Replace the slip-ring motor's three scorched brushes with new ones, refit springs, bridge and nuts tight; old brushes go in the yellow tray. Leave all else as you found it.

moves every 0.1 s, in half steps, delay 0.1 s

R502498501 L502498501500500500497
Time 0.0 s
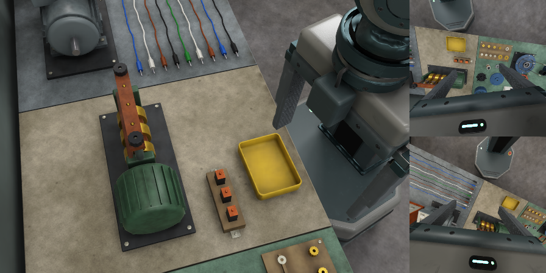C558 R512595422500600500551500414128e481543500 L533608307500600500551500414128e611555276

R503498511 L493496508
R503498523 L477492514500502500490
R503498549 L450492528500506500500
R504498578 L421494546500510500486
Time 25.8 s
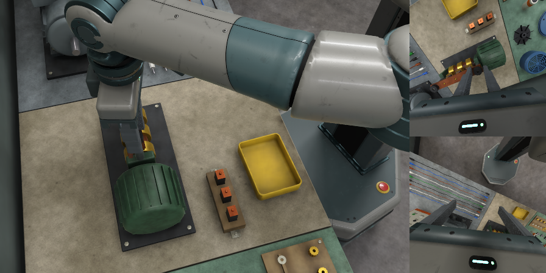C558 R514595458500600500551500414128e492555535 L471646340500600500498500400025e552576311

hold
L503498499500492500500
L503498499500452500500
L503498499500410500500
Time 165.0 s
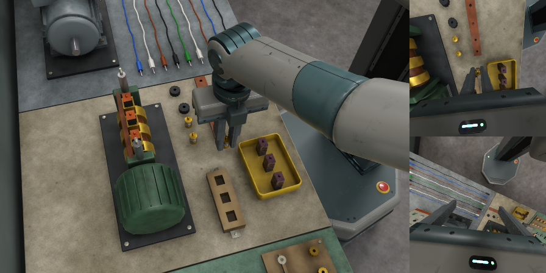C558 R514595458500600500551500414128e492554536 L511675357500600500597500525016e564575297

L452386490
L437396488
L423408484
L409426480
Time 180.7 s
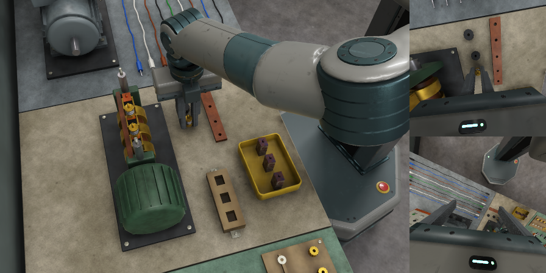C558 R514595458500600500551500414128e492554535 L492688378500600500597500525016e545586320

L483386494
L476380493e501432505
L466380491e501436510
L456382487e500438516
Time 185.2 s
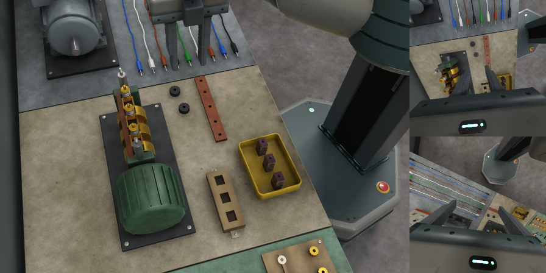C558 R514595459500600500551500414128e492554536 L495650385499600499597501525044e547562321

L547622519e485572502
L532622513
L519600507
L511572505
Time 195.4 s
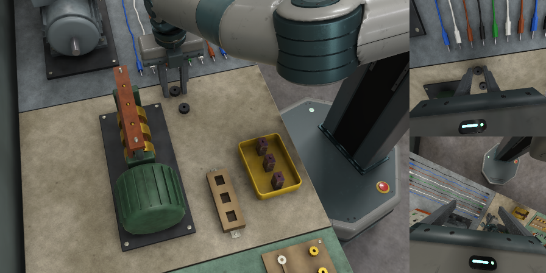C558 R514595459500600500551500414128e492553535 L484692401500600500597500525032e535590342

hold
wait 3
L503480499502490501500
L502458497502476501500
L500422488500446500500
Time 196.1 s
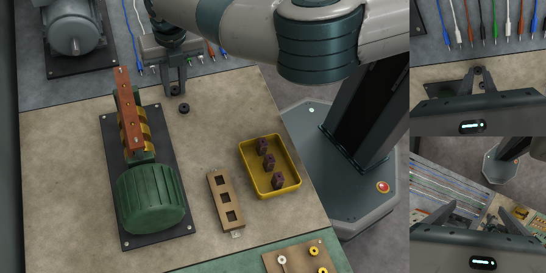C558 R514595459500600500551500414128e492553535 L484690401500600500596500528024e535590342

L498396480500418500500
L496384467500392500500
L495384457500380500500
L493394449500374500500e520420475
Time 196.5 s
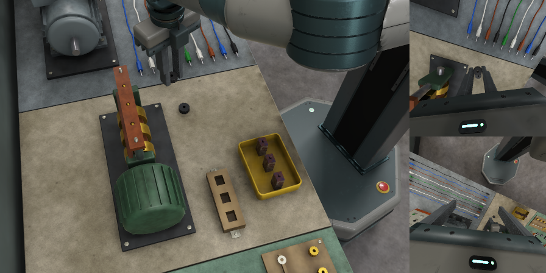C558 R514595459500600500551500414128e492553535 L483673397500600500570500571024e537579338

L490402443500372500500
L489412437500372500500
L488418434500372500500
L488426432500372500500
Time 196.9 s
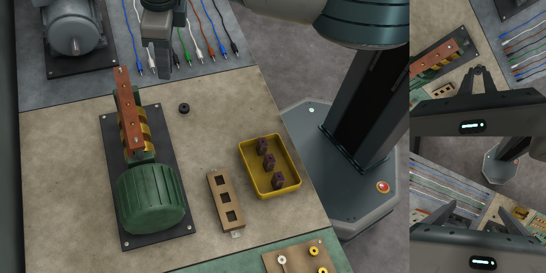C558 R514595459500600500551500414128e492554535 L481655386500600500490500600024e542562331

L486430426500372500500
L488438420500372500500
L485442413500372500500e524454484
L485448409500372500500
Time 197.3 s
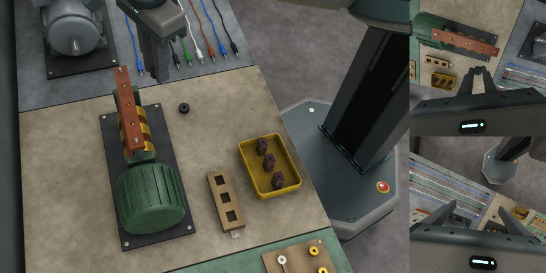C558 R514595458500600500551500414128e492554535 L478645374500600500430500571024e546555328

L482454402498372499500
L481462393498372499500
L480472387500374500500
L479494389499386502500
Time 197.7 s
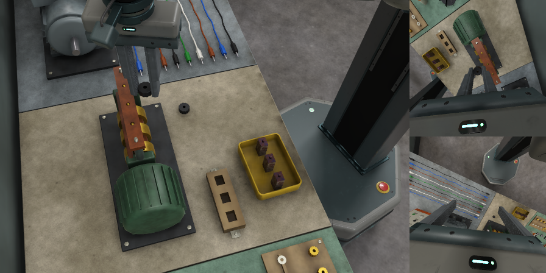C558 R514595459500600500551500414128e492554535 L474637354501600500400501491024e551548324

L483514401499406502500
L489530433499434502500
L495534462499462502500
L501526487500482500500
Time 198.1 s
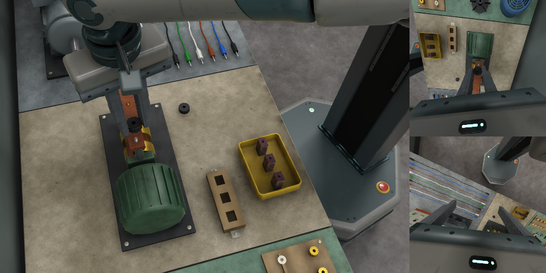C558 R514595458500600500551500414128e492554536 L471640341500600500414500449024e552550321

hold
hold
hold
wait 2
L503500499500490500500
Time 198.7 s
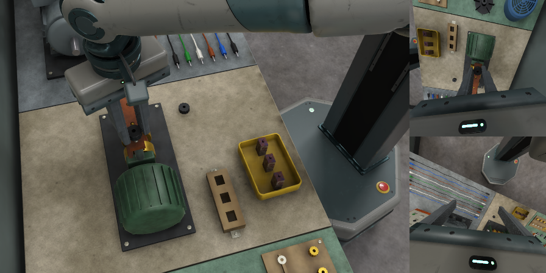C558 R514595458500600500551500414128e492554536 L471643340500600500416500445024e551551321

L503502499500478500500
L503506499500468500500
L503506499500464500500
L503510499500474500500
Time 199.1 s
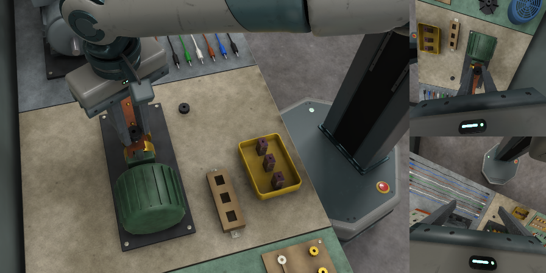C558 R514595458500600500551500414128e492554536 L471644340500600500423500437024e551551321

L503512499
L504516500
L504514500
hold
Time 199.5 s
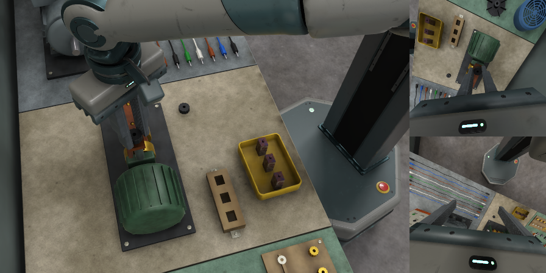C558 R514595459500600500551500414128e492554536 L471646340500600500430500428024e550552322

L503504499
hold
hold
L503504499500546500500
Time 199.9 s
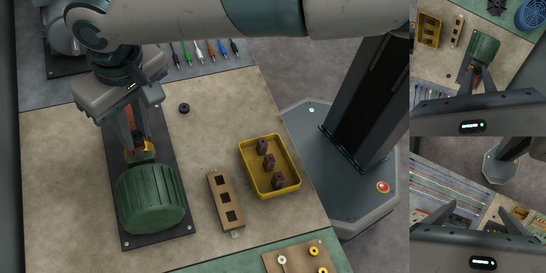C558 R514595459500600500551500414128e492554536 L471647340500600500430500428024e550552322

L503504499500592500500
L503504499500624500500
L503502499500634500500
L503502499502638501500
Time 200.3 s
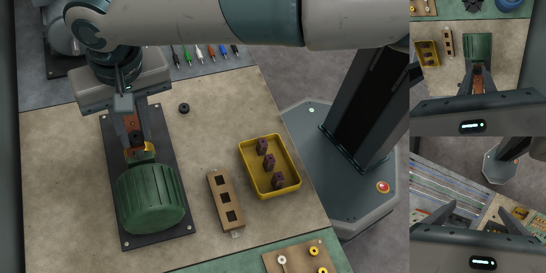C558 R514595458500600500551500414128e492554536 L471647340500600500404500472024e551555320

L503502499502638501500e497526489
L503502499502638501500
L503502499500638500500
L503502499500638500500
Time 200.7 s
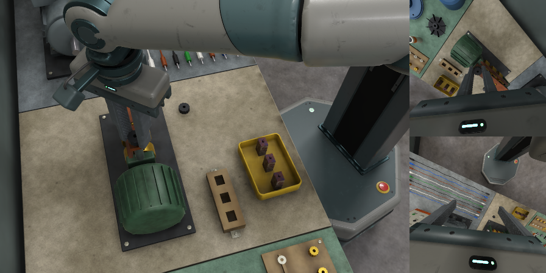C558 R514595459500600500551500414128e492554536 L471647340500600500420500561024e551559317

L503502499500638500500
L503502499500638500500
L503502499500638500500
L503502499500638500500
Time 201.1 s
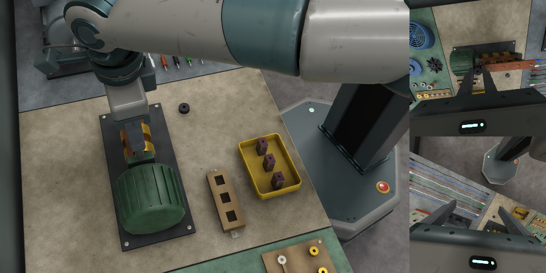C558 R514595458500600500551500414128e492554536 L471647340500600500480500598024e551563315

L503502499500640500500
L503502499500640500500
L503502499500638500500e496518500
L503502499500638500500
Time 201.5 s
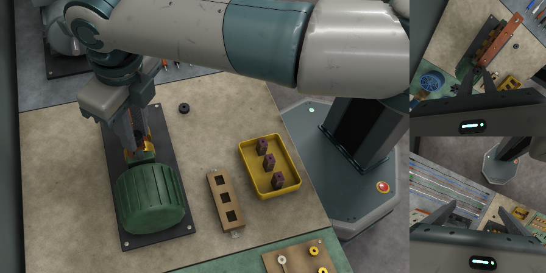C558 R514595458500600500551500414128e492554536 L471647340500600500567500574024e551567313

L503502499500638500500
L503502499500638500500
L503502499500638500500
L503502499500638500500
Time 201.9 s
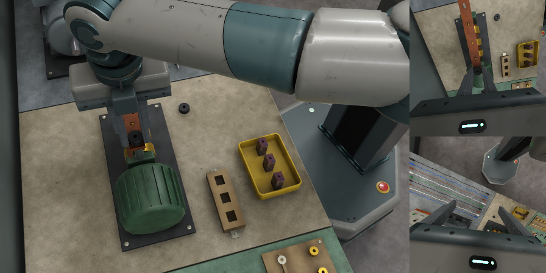C558 R514595459500600500551500414128e492554536 L471647340500600500599500511024e551569313

L503502499500638500500
L503502499500638500500
L503502499499640502500e497510501
L503502499499640502500
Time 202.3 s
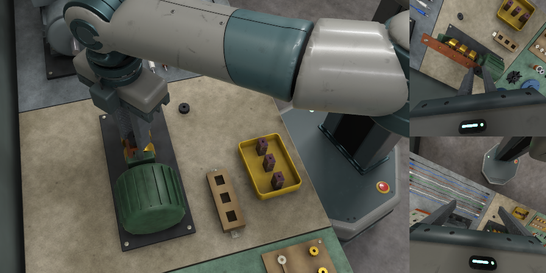C558 R514595458500600500551500414128e492554536 L471647340500600500575500434024e552572312

L503502499499632502500
L503502499500592500500
L503502499500548500500
hold
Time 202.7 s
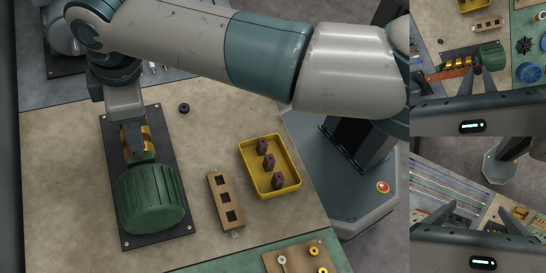C558 R514595458500600500551500414128e492554536 L471647340500600500517500401024e552573311

hold
hold
L503502499500500500510
hold
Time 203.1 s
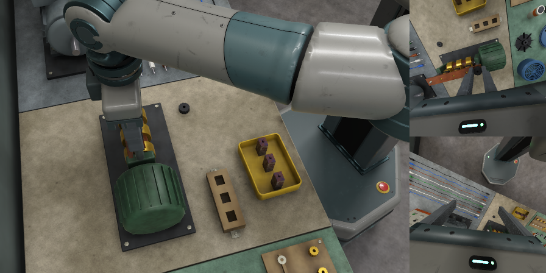C558 R514595459500600500551500414128e492554536 L471647340500600500513500401024e551573312

hold
hold
L504496500499494502500
L503496499499456502500
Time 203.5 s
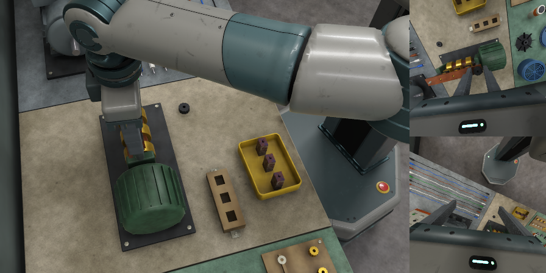C558 R514595458500600500551500414128e492554536 L471647340500600500514500401034e551573312

L503496499500410500500
L503498499500378500500
L503498499500368500500
L504498500500364500500
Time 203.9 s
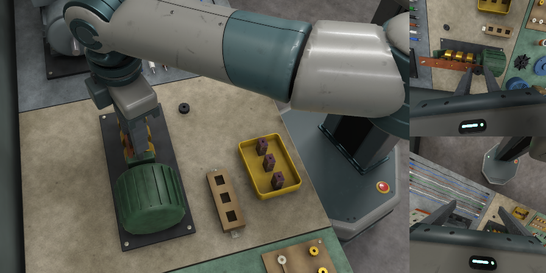C558 R514595458500600500551500414128e492554536 L471647340500600500562500421034e551572312

L504496500502364501500e496488507
L504496500501364503500
L503496499499364502500
L504498500500362500500
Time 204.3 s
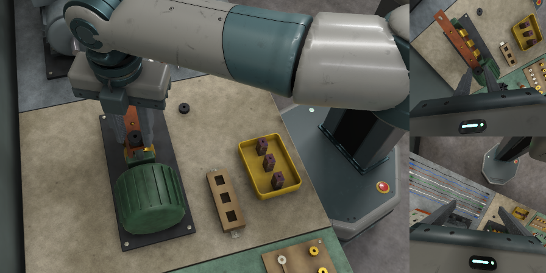C558 R514595458500600500551500414128e492554536 L471647340500600500600500492034e551570312

L503498499500362500500
L503498499500364500500e498484511
L503496499502364501500
L504496498499364502500
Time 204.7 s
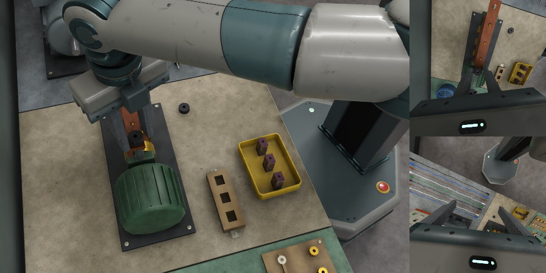C558 R514595458500600500551500414128e492554536 L471647340501600500566500575034e551567314

L504496498499364502500
L503498499500364500500
L503498499500362500500
L503498499500362500500
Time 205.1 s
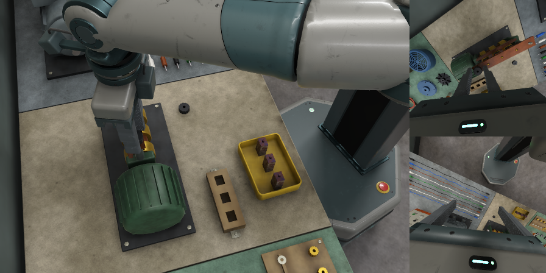C558 R514595458500600500551500414128e492554536 L471647340501600500489500599034e551564315

L503496499499364502500e496480514
L503496499499364502500
L504496500500364500500
L504498500502364501500
